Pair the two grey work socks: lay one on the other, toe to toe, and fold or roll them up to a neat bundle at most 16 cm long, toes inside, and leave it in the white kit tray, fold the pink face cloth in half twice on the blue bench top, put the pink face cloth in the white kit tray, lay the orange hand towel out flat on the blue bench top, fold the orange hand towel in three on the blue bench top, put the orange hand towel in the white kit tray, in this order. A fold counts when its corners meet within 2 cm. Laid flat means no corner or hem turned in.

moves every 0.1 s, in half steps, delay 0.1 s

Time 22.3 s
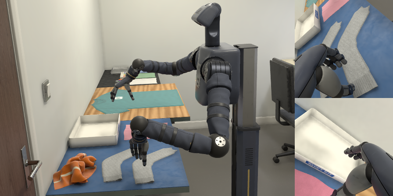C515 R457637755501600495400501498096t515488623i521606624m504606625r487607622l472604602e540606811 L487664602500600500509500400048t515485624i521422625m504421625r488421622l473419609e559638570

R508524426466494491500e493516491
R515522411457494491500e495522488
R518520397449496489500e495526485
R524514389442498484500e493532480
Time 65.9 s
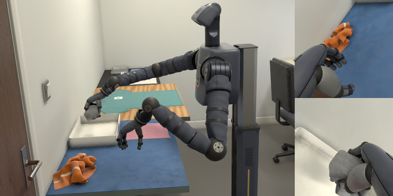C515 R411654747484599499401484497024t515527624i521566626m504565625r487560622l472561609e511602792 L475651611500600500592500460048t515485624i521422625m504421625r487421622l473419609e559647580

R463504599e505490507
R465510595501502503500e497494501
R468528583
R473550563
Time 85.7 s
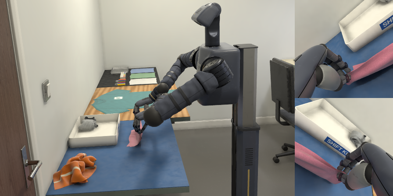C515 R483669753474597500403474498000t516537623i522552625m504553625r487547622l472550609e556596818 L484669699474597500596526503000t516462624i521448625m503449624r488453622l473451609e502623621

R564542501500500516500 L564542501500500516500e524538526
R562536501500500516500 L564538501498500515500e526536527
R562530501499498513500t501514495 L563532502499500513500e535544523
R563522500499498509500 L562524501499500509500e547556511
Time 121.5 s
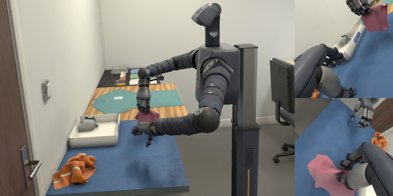C515 R492649731500600500495500400002t516536624i521553626m505552626r488548622l472549609e542598814 L487661655475587543543550425064t515493624i521414625m504414625r488413622l472411609e546605552

hold
R500516500
R498534499501500498500
R489534498
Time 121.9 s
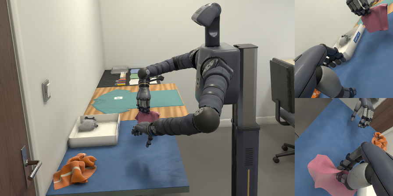C515 R492652731500600500495500400002t516536624i521553626m505552626r488548622l472549609e542599814 L487661655475587543543550425064t515493624i521414625m504414625r488413622l472411609e546605552

R480526498
R474518497
R470512496
R470508496e478504490
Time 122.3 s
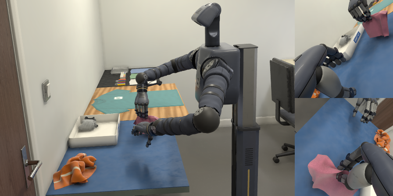C515 R487657730501600500495500400002t516536624i521553626m505552626r488548622l472549609e538603811 L487661655475587543543550425064t515493624i521414625m504414625r488413622l472411609e546605552

R471508497
R482506499
hold
hold
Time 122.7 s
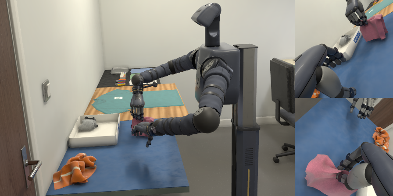C515 R483659730501600500495500400002t516536624i521553626m505552626r488548622l472549609e536603810 L486661655475587543543550425064t515493624i521414625m504414625r488413622l472411609e546605552

hold
hold
hold
R499500478503500502500 L493496489498500499500
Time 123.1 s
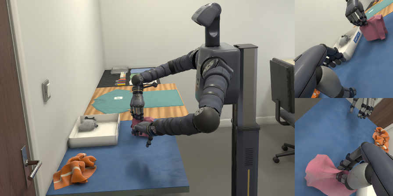C515 R483659730500600500495500400002t516536624i521553626m505552626r488548622l472549609e536603810 L487661655475587543543550425064t515493624i521414625m504414625r488413622l472411609e546605552

R497502457506500501500 L486492476495498497500
R495506446509500501500 L482490467491496495500
R495510441512500500500 L482488464491496495500
R497520442514500499500 L478486459491494495500
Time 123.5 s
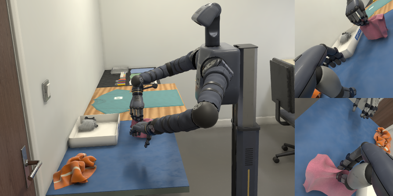C515 R482660721500600505495505400002t516536624i521553626m505552626r488548622l472549609e527607803 L484660650477589539545545423064t515493624i521414625m504414625r488413622l472411609e544597550

R496528444516500500500 L477486456491494492500e498456492
R495532446516500500500 L479486457491496492500e502462492
R495534446516500500500 L478486459490496494500e506474494
R496536447516500500500 L480488463491494495500
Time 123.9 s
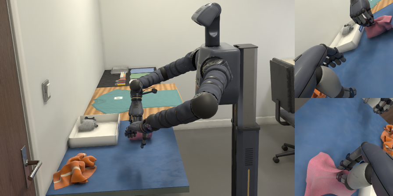C515 R481666709501598517495517402002t516536624i521553626m505552626r488548622l472549609e516612792 L479657640480593532550538422064t515493624i521414625m504414625r488413622l472411609e545589549

R498536448516500500500 L482488464491494495500
R498534448516500500500 L482488467492496493500
R498530448513500501500 L483488469494498494500
R499524451509500501500 L486492476495498497500
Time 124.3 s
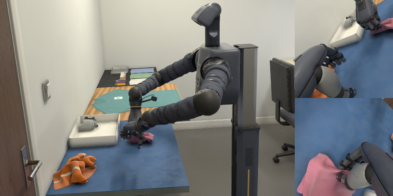C515 R480674698501596530496530405002t516536624i521553626m505552626r488548622l472549609e508617778 L475654632483595525555531422064t515493624i521414625m504414625r488413622l472411609e547587548

R501518452504500500500 L489494480495496497500
R498514455504500500500i499488496 L491494483
R500512461 L492494486497498498500
R500508477502500501500 L496496491
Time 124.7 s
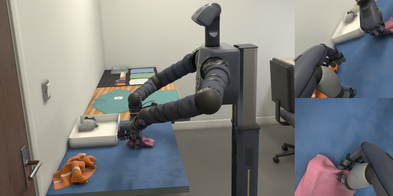C515 R480678688501594534495534406002t516536624i521553626m505552626r488547622l472549609e504620767 L473653628484596522557527422064t515493624i521414625m504414625r488413622l472411609e548586547

Ri499488495m500494497
R500500500
hold
hold
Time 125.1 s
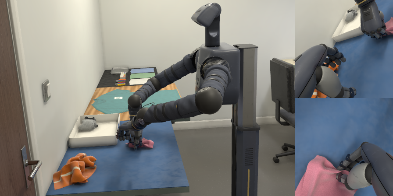C515 R480679686501594534495535406002t516535624i522553626m504552626r488547622l472549609e504620766 L472652627485596521557526422064t515493624i521414625m504414625r488413622l472411609e548586547

Rt500515495i498491497m500496498r499502500l500501500
Rt499503498i499503499m500507499r499507500l498509501
Rt499487500i500518500m500521501r499527502l498521501
Rt499481501i500523500m500524500r499528501l500528500
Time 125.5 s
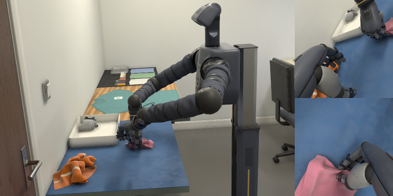C515 R480678686501594534495534406008t516535623i521557626m504559625r487556623l470558610e504620766 L472652627485596521557526422064t515493624i521414625m504414625r488413622l472411609e548586547

Rt499480501i500520499r500519500l502521499
Rt500489500i500511499m500509499r501507498l502510499
Rr501503498l501504499
hold
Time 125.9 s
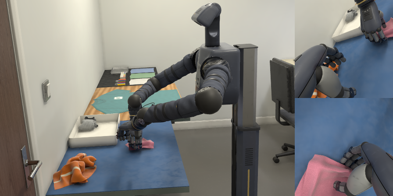C515 R480678686501594534495534406046t515516624i521577625m504577625r487576622l472578609e504620766 L472652627485596521557526422064t515493624i521414625m504414625r488413622l472411609e548586547

hold
hold
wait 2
R501478498496500500500 L501500505498500499500t500495500i500505500m500505500r500505500l500506500
R500458500488500500500 L505500512
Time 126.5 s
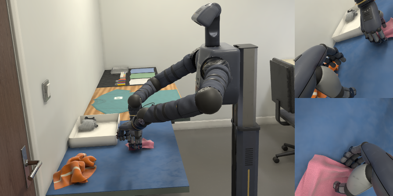C515 R480677685501594533495533406047t515516624i521578625m504578625r487578621l472580609e504619767 L472653627485597521557526422062t515492625i521415625m504414625r488414622l472413609e547586547

R496448511484504500500e506480538 L508500521497500498500m500505500r500505500l500505500
R490448524480510502500 L511500529495500497500t500496500i500505500m500505500r500505500l500504500
R483454537477516503500 L512502539495500497500t500496500m500504500
R481462549476520502500 L515504546495500497500t500496500r500503500
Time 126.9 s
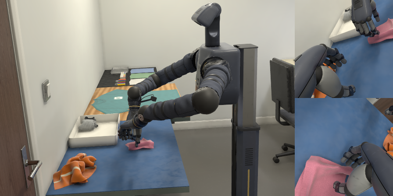C515 R478666689501598519488519403047t515516624i521578625m504578625r487578621l472580609e507616778 L474653633487597518558522421050t515486625i520422625m504421625r488421622l472420609e544586549

R477468556477524503500 L517504550493500496500
R476474560479526504500 L518504552493500496500t500492499i500505499m500503499
R474480564484528504500 L519504555493500496500t500498500i500502500m500501500
R474486564489530503500 L520504556493500496500t500501500i501499500e455514525
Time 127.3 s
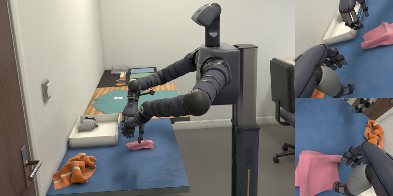C515 R472660702500600503469503405047t515516624i521578625m504578625r487578621l472580609e518614792 L478654645490599513558516420041t516480624i520426625m504424625r488422622l472420609e536589552

R474492561493532500500 L521504559494500494500e452512527
R475496559497532501500 L520504556492500493500m500499500
R481498549500526500500 L518502545493500496500
R487500534500518500500 L513502533497500498500
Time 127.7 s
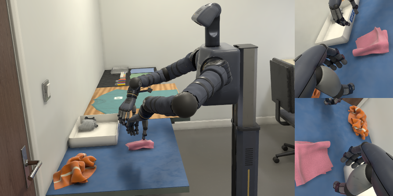C515 R467659714500600499448500414047t515516624i521578625m504578625r487578621l472580609e525612800 L483655656494600508559510420046t515484624i521423625m504423625r488422622l472420609e526593558

R493500517 L508502518498500499500
hold
R500500500
R500500500
